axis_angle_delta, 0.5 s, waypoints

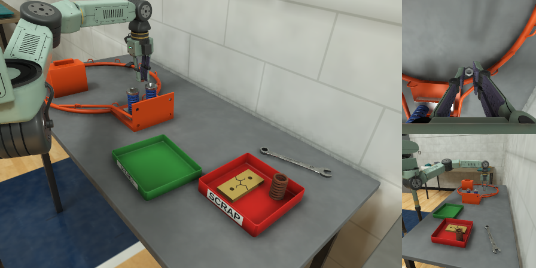R 745 399 74, 1 0 -100, 100 9 1, 16. Base. Camera 150 -565 536, 59 60 -54, 74 -67 7

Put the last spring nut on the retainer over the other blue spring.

position: -2.9 -7.2 6.2; rotation: 0.00 0.02 1.00 16.7; gripper: 1.1
base: 0.0 0.0 0.0
